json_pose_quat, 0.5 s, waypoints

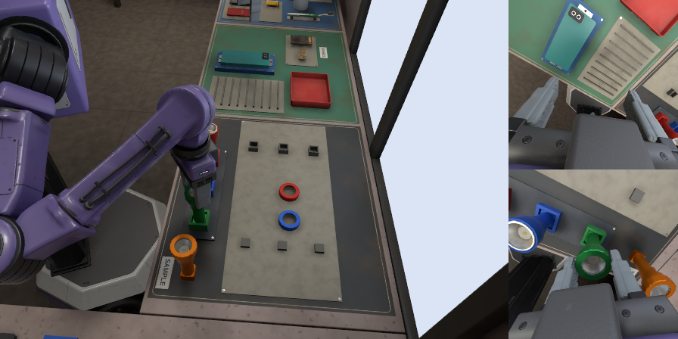R 299 -408 120, 0 0 -100, 20 -98 0, 48. L 581 82 230, 0 0 -100, 0 -100 0, 94. Base. Camera 224 -873 722, 26 60 -75, 94 -35 4
{"right": {"position": [0.299, -0.408, 0.120], "rotation": [0.001, 0.995, 0.102, 0.000], "gripper": 0.048}, "left": {"position": [0.581, 0.082, 0.230], "rotation": [0.000, -1.000, 0.000, 0.000], "gripper": 0.094}, "base": [0.000, 0.000, 0.000]}

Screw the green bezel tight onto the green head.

{"right": {"position": [0.300, -0.409, 0.120], "rotation": [0.001, 0.865, 0.502, 0.000], "gripper": 0.063}}
